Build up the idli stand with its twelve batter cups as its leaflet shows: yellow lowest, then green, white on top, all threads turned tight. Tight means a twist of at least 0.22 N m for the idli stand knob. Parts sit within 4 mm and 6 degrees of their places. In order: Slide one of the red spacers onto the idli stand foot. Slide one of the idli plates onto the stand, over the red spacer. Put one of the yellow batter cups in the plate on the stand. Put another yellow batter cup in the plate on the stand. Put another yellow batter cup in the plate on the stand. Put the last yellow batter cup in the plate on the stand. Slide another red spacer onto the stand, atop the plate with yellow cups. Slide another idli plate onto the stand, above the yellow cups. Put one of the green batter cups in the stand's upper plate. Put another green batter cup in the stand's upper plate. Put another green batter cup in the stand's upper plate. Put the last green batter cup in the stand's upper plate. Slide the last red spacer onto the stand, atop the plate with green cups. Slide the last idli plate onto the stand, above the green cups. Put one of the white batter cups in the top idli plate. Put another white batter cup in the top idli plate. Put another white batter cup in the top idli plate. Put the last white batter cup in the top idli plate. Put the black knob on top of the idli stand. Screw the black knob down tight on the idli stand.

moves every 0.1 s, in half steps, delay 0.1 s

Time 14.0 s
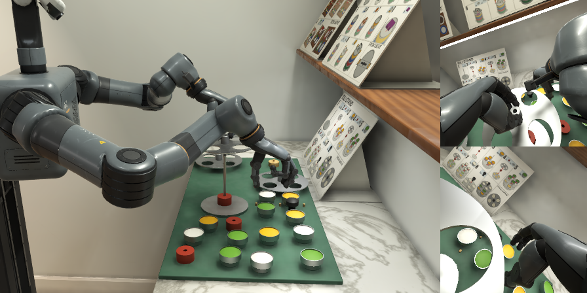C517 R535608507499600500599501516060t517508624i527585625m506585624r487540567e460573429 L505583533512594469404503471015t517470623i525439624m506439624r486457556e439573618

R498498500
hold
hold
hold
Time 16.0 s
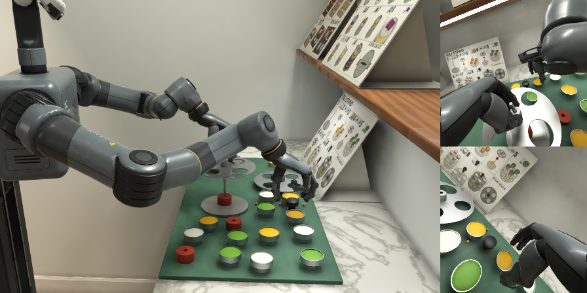C517 R550619506499600500599501516060t517508624i527585625m506585624r487540567e463576436 L505601533509594468403501475015t517470624i525439624m506439624r486457556e434581620

R508524499 L498564500
L500562500e486520502
L500556500e488516502
L500546500e490516499
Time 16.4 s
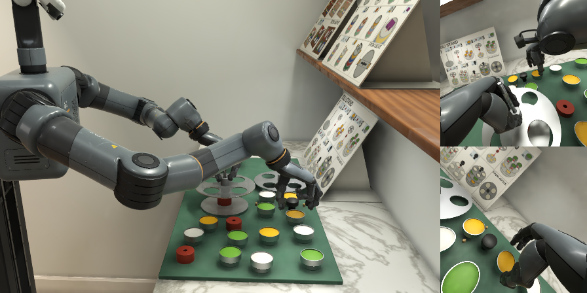C517 R552623506500600500599500516060t517508624i527585625m506585624r487540567e463578438 L505616533509594468403501475015t517470624i525439624m506439624r486457556e431586620

L498534500
L500520500
hold
hold
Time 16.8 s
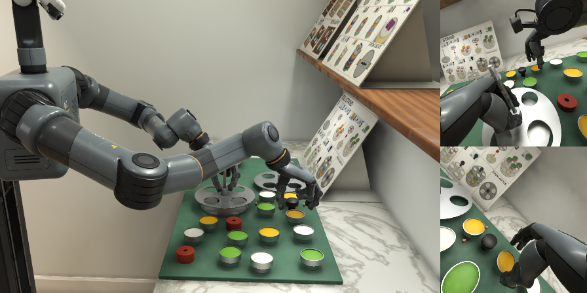C517 R552623506500600500599500516060t517508624i527585625m506585624r487540567e463578438 L505622533509594468403501475015t517470623i525439624m506439624r486457556e429589620

hold
R498512500t499503500i500498500m500497500 L500500500t502486496i500507498m500507497
R498524500500502500500t499505500i500496500m500495500 L500500500500502500500t500495499i500502499m500503499
R498528500t500505500i500495500m500495500 Lt500501500i500499500m500499500
R500524500t500505500i500495500m500495500 Lt500501500i500499500m500499500
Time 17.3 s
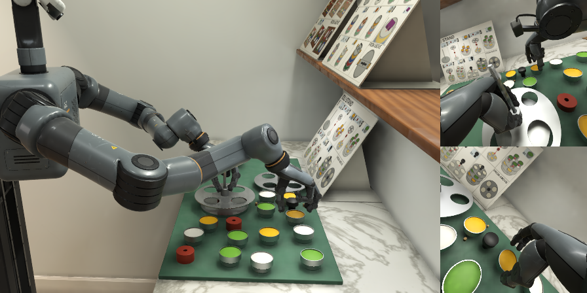C517 R552626506500600500599500516056t517511624i527583625m506582625r487540567e463579438 L505622533509594468403501475016t517471624i525439624m506438624r486457556e429589620

R500518500t500504500i500495500m500495500 Lt500501500i500498500m500498500
R500514500t500504500i500495500m500499500 L500496502t500502500i500498500m500498500
Rt500499500i500495500m500501500 L504476514502506500500t500505500i501494500m500494500r500501502
Rt500504500i500498500m500498500 L512458525504512501500t500512500i501489501m500489500r500501505
